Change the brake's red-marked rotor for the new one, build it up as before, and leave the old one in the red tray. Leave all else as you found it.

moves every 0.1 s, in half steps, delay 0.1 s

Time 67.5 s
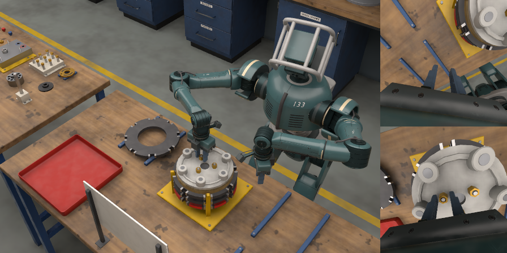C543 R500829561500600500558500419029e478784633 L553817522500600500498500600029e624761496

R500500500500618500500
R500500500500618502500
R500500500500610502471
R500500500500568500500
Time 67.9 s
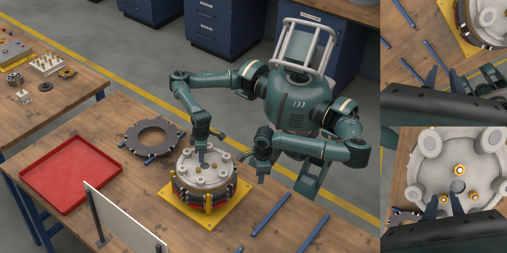C543 R500829561500600500474500404029e478784633 L553817522500600500498500600029e624761496

R500500500500524498500
hold
R500500500500500500500
hold
hold
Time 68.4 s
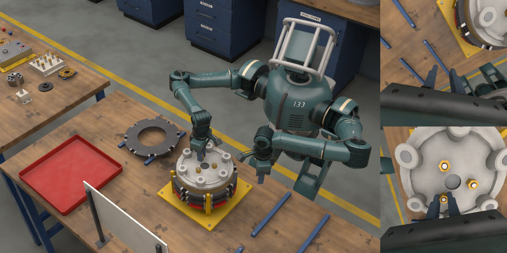C543 R500829561500600500455500411018e478784633 L553817522500600500498500600029e624761496

R500500500500450500500
R500500500500400500500e500500500
R500500500500384500500
R500500500500382500500
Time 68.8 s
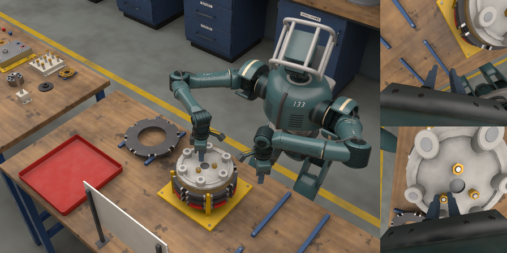C543 R500829561500600500512500401018e478784633 L553817522500600500498500600029e624760496

R500500500500382500500
R500500500500382500500
R500500498500382500500
R500500498500382500500e500498500
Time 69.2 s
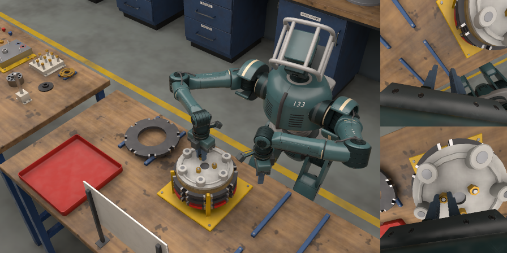C543 R500829561500600500585500447018e478786633 L553817522500600500498500600029e624760496

R500500498500382500500
R500500498500382500500
R502500498500382500500
R502500498500382500500
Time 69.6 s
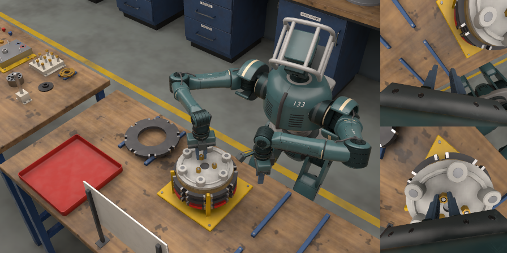C543 R500829561500600500594500533018e478786633 L553817522500600500498500600029e624760496

R502500498500380500500
R502500498500380500500
R502500498500382500500e500498500
R502500500500382500500
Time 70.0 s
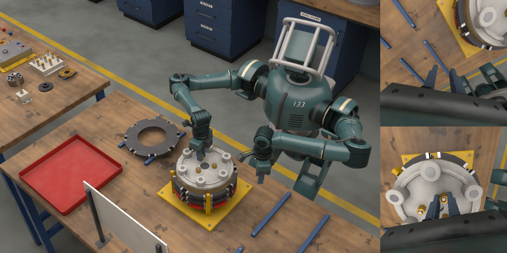C543 R499829561500600500533500594018e478787632 L553817522500600500498500600029e624761496

R502500500500382500500
R502500500500382500500
R502500500500382498500
R502500500500382498500
